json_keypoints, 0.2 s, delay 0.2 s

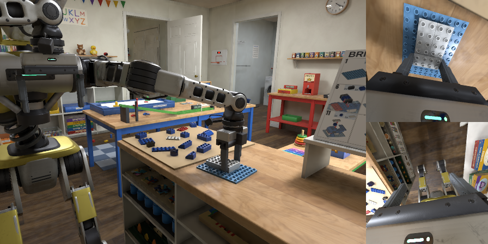R 278 19 1049, 0 0 -100, 0 -100 0, 110. L 449 490 828, 0 0 -100, -10 99 0, 62. Base. Camera 924 -102 1144, -76 61 -23, 63 78 1
{"right": {"points": [278.1, 18.9, 1169.1, 278.1, 84.1, 1049.2, 278.1, -45.9, 1049.0]}, "left": {"points": [449.2, 489.7, 947.8, 445.2, 530.6, 827.8, 453.6, 448.5, 827.9]}, "base": [0.0, 0.0, 0.000]}

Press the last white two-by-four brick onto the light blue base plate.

{"right": {"points": [278.5, 19.4, 1169.0, 278.4, 84.5, 1049.0, 278.5, -45.5, 1048.9]}, "left": {"points": [450.0, 488.2, 928.9, 446.4, 524.1, 808.9, 453.8, 452.0, 809.0]}}
